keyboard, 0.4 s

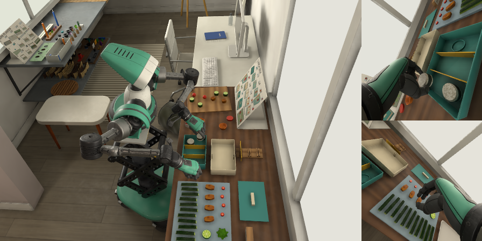R -29 1159 833, -1 100 0, 100 1 9, 13, tips 15 33 125, 24 61 125, 6 61 125, -10 40 66, -21 39 59. L 27 1273 1200, 27 96 10, -71 13 69, 24, tips 15 -19 124, 15 -73 125, 6 -44 71, -10 -41 63, -22 -39 56. Base. Camera 2214, -5 69 72, 100 7 0

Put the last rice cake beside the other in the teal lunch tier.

L> a2 f11 w1 x15
